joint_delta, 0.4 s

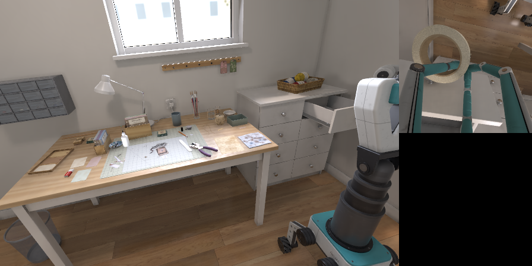R joints 89 89 -84 121 -95 81 136, 423 -373 78, 14 1 -99, 24 97 4, 7, tips 0 -17 198, 3 6 197, -1 6 196. Torso joints 250. Base. Camera -503 790 617, 89 -11 -45, -16 -98 -8

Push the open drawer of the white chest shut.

R423473457469433397627543t500544479i477466479m514466485 B500500500
